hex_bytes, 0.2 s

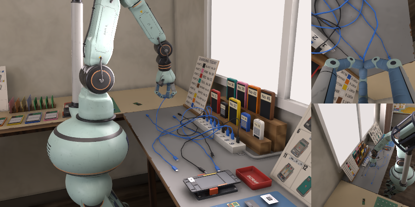R 40 372 1344, 4 98 19, -70 -10 71, 1, tips 0 -9 133, 7 6 133, -7 4 130. Base. Camera 515, -1 29 96, 100 4 0

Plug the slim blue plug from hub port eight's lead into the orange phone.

80E6697C485C85697DFF98008008008008008008107F37F3800800800
